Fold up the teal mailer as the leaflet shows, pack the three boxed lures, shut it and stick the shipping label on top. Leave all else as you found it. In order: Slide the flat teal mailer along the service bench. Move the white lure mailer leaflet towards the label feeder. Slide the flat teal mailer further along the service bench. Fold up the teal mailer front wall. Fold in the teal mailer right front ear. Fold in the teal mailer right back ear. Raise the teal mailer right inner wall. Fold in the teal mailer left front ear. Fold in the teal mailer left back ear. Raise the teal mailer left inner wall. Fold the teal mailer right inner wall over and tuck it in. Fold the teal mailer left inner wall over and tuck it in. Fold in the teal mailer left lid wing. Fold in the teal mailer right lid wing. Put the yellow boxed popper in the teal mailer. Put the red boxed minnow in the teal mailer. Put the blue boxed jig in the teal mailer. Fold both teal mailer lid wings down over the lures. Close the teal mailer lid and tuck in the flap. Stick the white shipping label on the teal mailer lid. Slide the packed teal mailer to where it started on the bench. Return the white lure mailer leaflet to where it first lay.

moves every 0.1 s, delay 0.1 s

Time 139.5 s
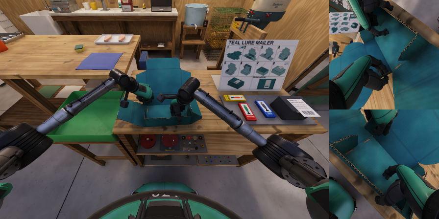C550 R513618335509594467475534591064t516508624i523590625m506584625r490542558l479541553e580583279 L467612362477591535403481484009t516462622i523438625m506438624r490460565l479461559e402571280 E500546

Rt499501500l500499502 Li500504500m500504500
Rt499501500m500502500r500499503 Li500506500m500505500
Rt499501500i500498501r500499503l500499503 Li500506500m500505500
Rr500500503 Li500505500m500504500
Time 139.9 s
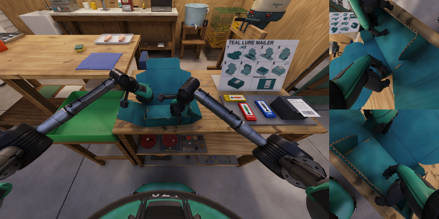C550 R513618335509594467475535590066t516506624i523589625m506586625r490541561l478540555e580583279 L467612362477591535403481484013t515470624i524442626m506441625r490460566l479461560e402571280 E500546

Rt499501500 Li500506500m500505500
Rr500500502l501499501 Lt500493499i499504499m500503499
Lt502479494i498509496m499509495r500500497l501499498
Rl500500501 Lt504468486i497514492m499515491
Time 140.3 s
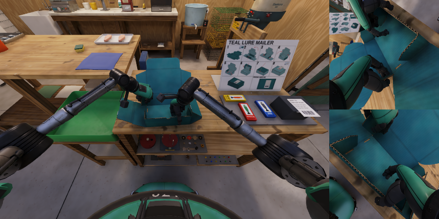C550 R513618335509594467475535590067t516506624i523589625m506586625r490541563l479539557e580583279 L467612362477591535403481484008t515468624i524446626m507444626r490460566l479461560e402571280 E500546

Rt499501500l500500501 L499502500501500501500t504472486i496518490m498517489r500500497l501500497
L500503494508499501500t503475488i495520491m497519489r500500497l500500497
Rr500500501 L502506487515499502500i495519491r500500497
L503509483519500503500m496518490r500500497l500500498
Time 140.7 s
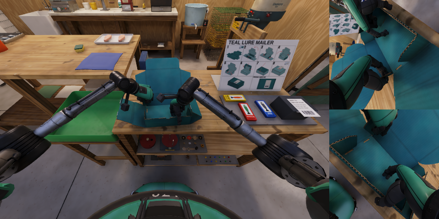C550 R513618335509594466475535590068t515505624i524589625m506586625r490541564l479539558e580583279 L468613360477588542403482483000t514461622i522447625m508446624r490460562l479461556e401572279 E500546

L504511484519500503500t505474487m498516491r500500497l501499498
L503515485519500502500
L502517486518500501500r500499498l500499498
L500519489512502499500
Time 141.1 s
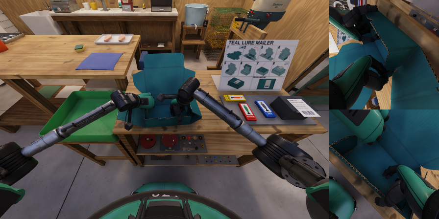C550 R513618335509594466475535590068t515505624i523589625m506586625r490541565l479539558e580583279 L470615355474569568403486478000t514461622i522448625m506448623r490460558l479459553e395577266 E500546

L499518493507504497500
L497517495505507495500m499513493r499499498l500499499
L496516497505509494500
L497514498502506496500
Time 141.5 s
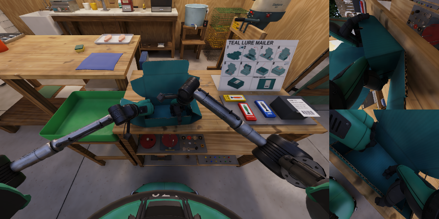C550 R513618335509594466475535590068t515505624i523589625m506586625r490541565l479539558e580583279 L470618353484562577401494485000t513461622i522449624m506449622r490459557l478459552e392578261 E500546

Lt506472486i498515493r500498499l500500499
L498513499498500500500
hold
hold
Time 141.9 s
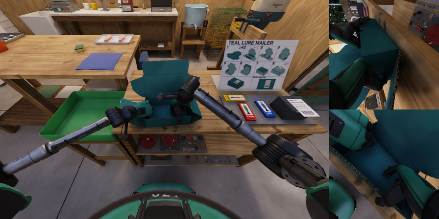C550 R513618335509594466475535590068t515505624i523589625m506586625r490541565l479539558e580583279 L470618353489560579401497488000t511461622i518449624m507449623r490457556l478458551e390577259 E500546

R502505491500499499500t500501500m500501500
R502499484505499500500i500499500l500500501
R502489483507500501500t500495500i500502500m500506500r500500501e517499490
R502477489507500502500t500487500i500512500m500513500
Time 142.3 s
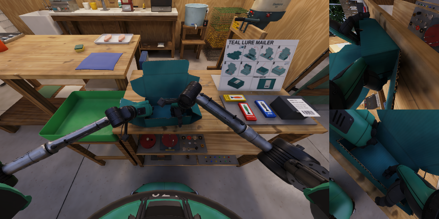C550 R513616330508596474474527593069t515505624i523589625m506589625r490541565l479539559e585584275 L470618353488561579401497488000t511461622i518449624m506449623r490457556l478458551e389576259 E500546

R502471494505500502500t500483499i500515500m500518500
R502470498504499502500t500499500i500499500m500499500
R507473503505494504500t500504500i500495500m500496500
R514479508505488507500
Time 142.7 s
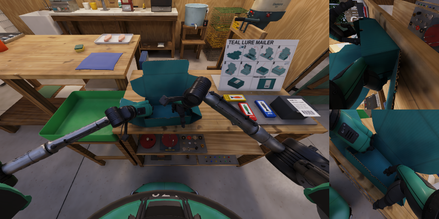C550 R514605329505598481472520594087t515495624i523597626m506598626r490541566l479539559e588582275 L470618353489561579401497488000t511461622i518449624m506449623r490457556l478458551e389576259 E500546

R517484510505485510500t500501500
R518487511506485511500
R518490511507485511500
R517492510507486511500
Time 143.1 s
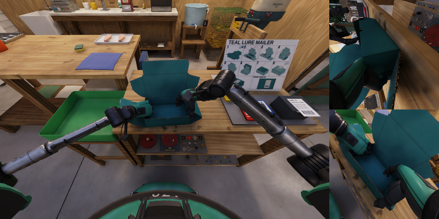C550 R521598333494599490451506587084t515497624i523596625m506596625r490541566l479539559e598578270 L470618353489561579401497488000t511461622i518449624m506449623r490457556l478458551e389576259 E500546

R516495510507486511500
R516497510507486511500
R516498510507486511500
R516499510507487511500
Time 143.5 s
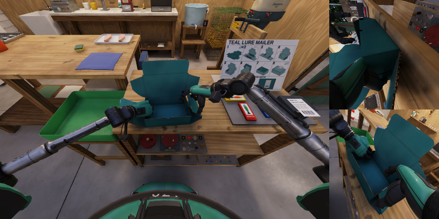C550 R527596337480598498434488574084t515497624i523596625m506596625r490541566l479539559e606575261 L470618353489561579401497488000t511461622i518449624m506449623r490457556l478458551e389576259 E500546

R515501511507487511500
R514502511507486511500
R513503510508486511500
R513504509508486511500
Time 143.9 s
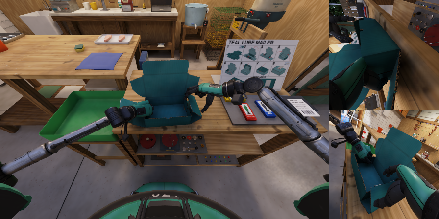C550 R533595341464593502424470558084t515497624i523596625m506596625r490541566l479539559e609574256 L470618353489561579401497488000t511461622i518449624m506449623r490457556l478458551e389576259 E500546

R512505509507486511500
R511506509507486511500
R509506509507486511500
R509506509507485510500
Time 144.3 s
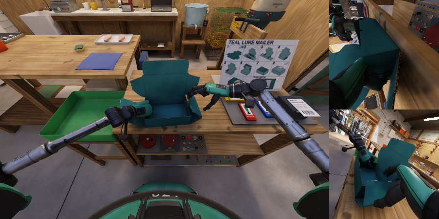C550 R538597344447585503422449535084t515497624i523596625m506596625r490541566l479539559e603581258 L470618353489561579401497488000t511461622i518449624m506449623r490457556l478458551e389576259 E500546

R507507509507485510500
R506507508507486511500
R504507508507486511500
R503507508507486510500
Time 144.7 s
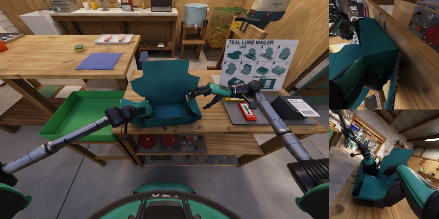C550 R540599347433574499426434513084t515497624i523596625m506596625r490541566l479539559e595583266 L470618353489561579401497488000t511461622i518449624m506449623r490457556l478458551e389576259 E500546

R501508507507486510500
R499510506507487509500
R494513504504492506500
R490514502501497502500
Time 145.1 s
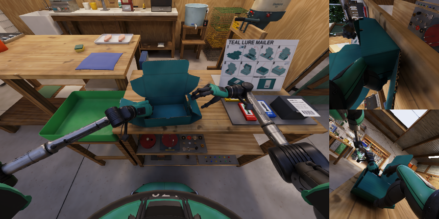C550 R540602348425566494434425495084t515497624i523596625m506596625r490541566l479539559e588582274 L470618352489561579401497488000t511461622i518449624m506449623r490457556l478458551e389576259 E500546

R492510500
R497504501
hold
hold
hold
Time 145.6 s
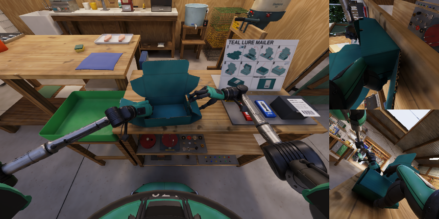C550 R537605348425565493435424494084t515497624i523596625m506596626r490541566l479539559e585583276 L470618353489561579401497488000t511461622i518449624m506449623r490457556l478458551e389576259 E500546

hold
R500501502
R500502503
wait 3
R496499501t500502500i500499500
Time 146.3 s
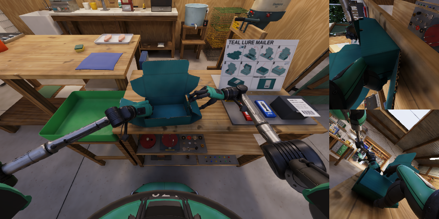C550 R537605348425565493435424494084t515497624i523596625m506596625r490541566l479539559e585583276 L470618353489561579401497488000t511461622i518449624m506449623r490457556l478458551e389576259 E500546

R492498500t500508501i500496501m500497500r500500499
R489497499500500498500t500503500i500497500m500498500r500500501
R488496500500500496500t500505500i500496500m500495500
R488496500500500495500i500497500m500495500
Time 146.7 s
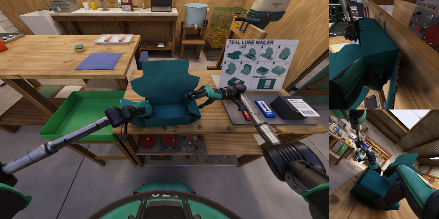C550 R534604348427568493433426494075t515502624i523592626m506593626r490541566l479539559e585584275 L470618353489561579401497488000t511461622i518449624m506449623r490457556l478458551e389576259 E500546

R488497500500500494500t500499500i500496500m500495500
R488498501500500493500i500496500m500495500
R488499501500500493500i500496500m500495500
R488500501501500493500i500496500m500495500
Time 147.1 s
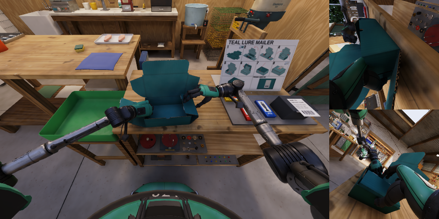C550 R529603348433574493426433494071t515501624i523587626m506586626r490541566l479539559e586583275 L470618353489561579401497488000t511461622i518449624m506449623r490457556l478458551e389576259 E500546

R490501501501500493500i500496500m500495500
R492502501500500493500i500496500m500495500
R493503501500500493500i500496500m500495500
R495504501501500492500i500495500m500495500
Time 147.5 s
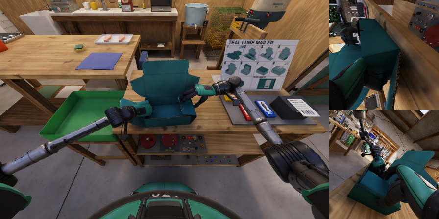C550 R526604347442581494419442493067t515499624i523582626m506580626r490541566l479539559e586583275 L470618353489561579401497488000t511461622i518449624m506449623r490457556l478458551e389576259 E500546

R497504501501500491500t500502500i500495500m500495500
R497504501501500490500i500495500
R496504501501500489500t500512501i500496500m500495499r500500499
R496504501501500486500t501527499i499490498m500490496r500500497l500500498e506491506
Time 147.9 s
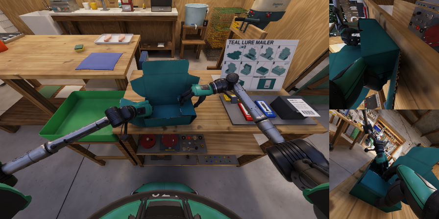C550 R525606347452588495413452492061t515500624i523576626m506575626r490541566l479539559e587582276 L470618353489561579401497488000t511461622i518449624m506449623r490457556l478458551e389576259 E500546

R496504501501500484500t502539495i499485496m499485494l501500497
R495505501501499483500i499488497r500500497
R493507501501499482500t499500500i501508502m500509504r499500502l500500502
R492507501501500481500i502514503m501515505r499500502l500500502 L498512500
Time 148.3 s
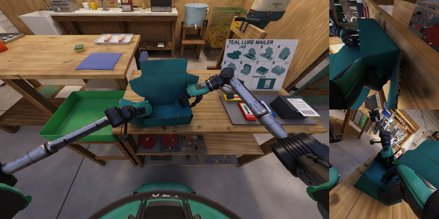C550 R525608347475597497404474490025t516523624i522563623m505563621r491541563l479539557e589578278 L470618353489560579401497488000t511461622i518449624m506449623r490457556l478458551e389576259 E500546

R492506501501500485500t498495500i502513502m501515504r500500502
R496503501501500492500t498499500i500503500m500504500r500500501l500500501
Rm500498500
R500501502t499503500i500498500
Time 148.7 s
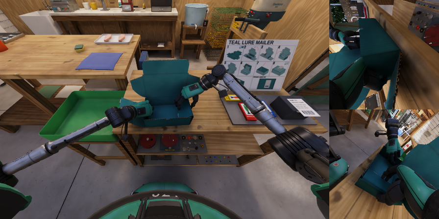C550 R524609347492600498401492490047t515515624i524577625m506578625r490540566l479539559e588575281 L470618353489560579401497488000t511461622i518449624m506449623r490457556l478458551e390577259 E500546

Rt499504500i500499500
L499501501500500500500
Rt500504500
hold
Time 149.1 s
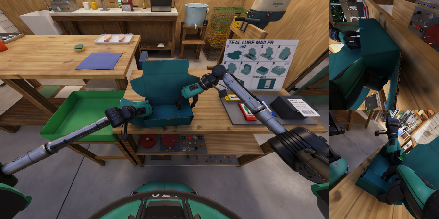C550 R524610347492600498401492490044t514516625i524575625m506576626r490540566l478539559e588575281 L470617352488560579401496488000t512461622i518449624m507449623r490457556l478458551e389576258 E500546

R500500500t500504499m500499499
hold
hold
R499500500500500498500t500504500 L499508500499500500500
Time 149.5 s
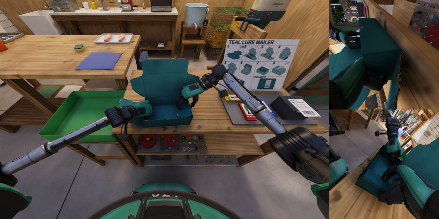C550 R524610347492600498401492490042t515518624i524575625m506575625r490540566l478539559e588575281 L470617352489560579401497488000t512461622i518449624m507449623r490457556l478458551e389576258 E500546

R498500499500500496500 L498514499498501500500
R497502499500500492500 L498515499
R496507500501500486500t501503500i500499500m500501500
R496510501501500482500m500500501
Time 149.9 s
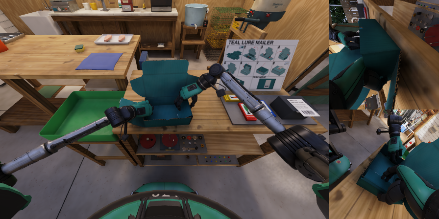C550 R524611347503600499401503490042t514518624i524575625m506575625r490540566l478539559e587574283 L470618353490560579401497489000t511461622i518449624m506449623r490457556l478458551e389576259 E500546

R496512501501500482500t502514497i499494499m500494499r500500498l501500499
R498512501501500484500t503527493i499488498m500488497r500500497l501500497
R500512502501500487500t504536488i499484496m499484494r500500497
R499511502501500491500t503530490i499489497m499490496r500500497l501500497
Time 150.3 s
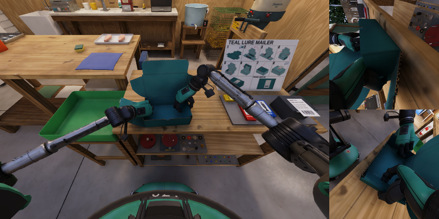C550 R525614347525597501404525491026t515526623i523567624m506567623r490540564l479539557e584572286 L470618353490560579401497489000t511461622i518449624m506449623r490457556l478458551e389576259 E500546

R497512501500499495500t502522493i499493498m500494499
R495510500t500507498i500501500m500501501r500500499l500500499
R495507500t500493503i502510504m501508505r500500504l500500504
R497505501500500500500m501503504
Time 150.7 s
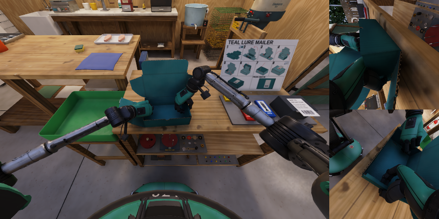C550 R525617347531595502406531490016t515530622i522561622m506561621r490540562l479539556e583572288 L470618353490560579401497489000t511461622i518449624m506449623r490457556l478458551e389576259 E500546

R501503501i501506502m500503503
R503501502t501513497i499496499m500497499 L498514499498499501500
R503501502t502527492i498488497m499492496r500500497l500500498
R502501502t503535486i498483495m499485493
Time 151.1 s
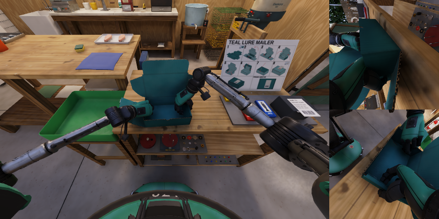C550 R526618347531595502406531490020t516530624i523566625m506565625r490540566l479539559e583572287 L470618353489561579401497489000t511461622i518449624m506449623r490457556l478458551e389576259 E500546

R500501501r500500497l501500497
R498500501t503529487i499491497m500491497r500500497
Rt503529486r500500497l501501497
Rt503530486i499492497m500491497
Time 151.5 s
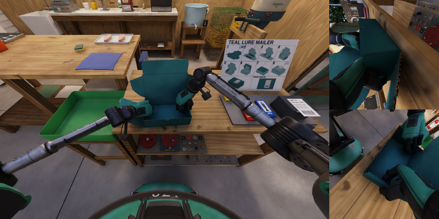C550 R527618347532595502406532490005t516536623i522556623m506556622r490542563l479539556e584572287 L470618353489561579401497489000t511461622i518449624m506449623r490457556l478458551e389576259 E500546

Rr500500497l500500498
Rr500500497l500500498
Rl500500498
Rr500500497l500501498 Lt507475489m499511494
Rt503531485r500501497 Lt503488496i502508497m499505498
Lt500500499i500499500m499500500
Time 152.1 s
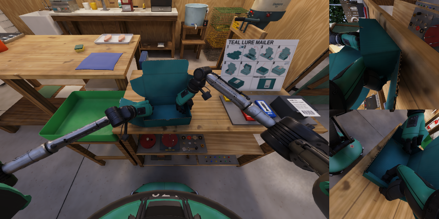C550 R527618347532595502406532490005t516536623i522556623m506556622r490543560l479540552e584572287 L470618353489561579401497489000t511461622i518449624m507449623r490457556l478458551e389576259 E500546

Lt501500500i499498500m499499500
Rr500500498l500501499 Lt502501500i499498500m500498500
Lt502501500i499497500m500498500
L497510501t502503500i499493500m500494500r500501501l500501501
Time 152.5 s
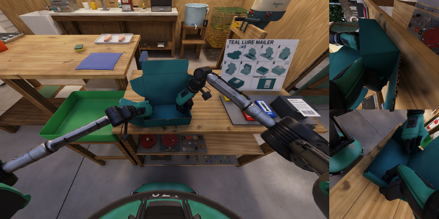C550 R527618347531595502406531490005t516536623i522556623m506556622r490544558l479541551e584572287 L470619352489563577401497488002t510464622i518448624m506448623r490457556l478458551e389576260 E500546

Lt502503501i500493501m501494501r500501502
Lt502503501i500495501l500500501
L498506501500496503500l501500501
L499502501496491507500r500500501
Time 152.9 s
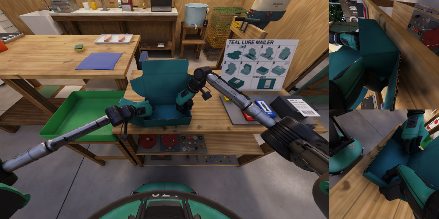C550 R527618347531595502406532490005t516536623i522556623m506556622r490544558l478542551e584572287 L470619352489564576401496489011t512468623i518442625m507441624r490458557l478459552e389575260 E500546

L500490502492490508500r500500502
L501476501489492506500
L502464498486495503500
Rt501530485r500499499 L502460493483498500500t501501500i501496500m500497500r500502503l500501503
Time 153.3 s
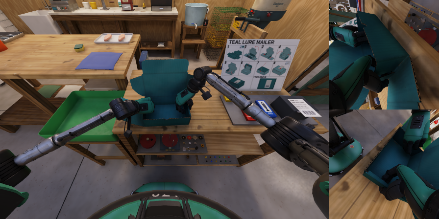C550 R527617347531595502406531490005t516537623i522557623m506557623r490544558l478542551e584572286 L469614351473572563404484478012t513468623i518442625m507441624r490458558l478459552e394575267 E500546

L509463488487496495500t501507501i502490501m500491501r500502504l500501504
L519471484493491490500t502513501i502486501m500486501r500501505l500501502
L526479482496486488500t501517501i502482500m500484501r500500504l500500502
L527484483498485487500t501518500i502483500m500483500r500500502
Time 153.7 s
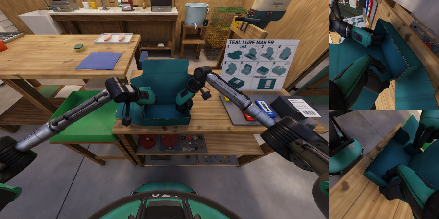C550 R527617347531595502406531490005t516537623i522557623m506557623r490544557l478542551e584572286 L475600345476584549405489471033t514478624i520430626m507429625r490460563l478460556e397575272 E500546

L528488483498485487500t501518500i503481500m500482500r500500502l501500502
L527491483498486487500t501513500i502486500m500486500
L527494484498486487500l500500502
L527497485499486488500t500503500i501497500l500500502
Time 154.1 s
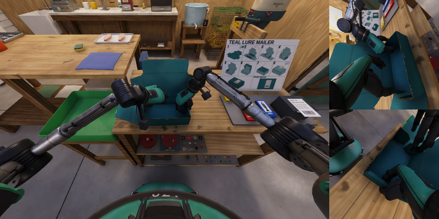C550 R527617347531595502406531490005t516537623i522557623m506557623r490544557l478542551e584572286 L485596339481588543412504453072t515497624i523409626m507409626r490460566l479461558e402580272 E500546

L527499486499486488500
L527501486498485487500
Rm499492497 L527502487498485487500
L527503488499486487500
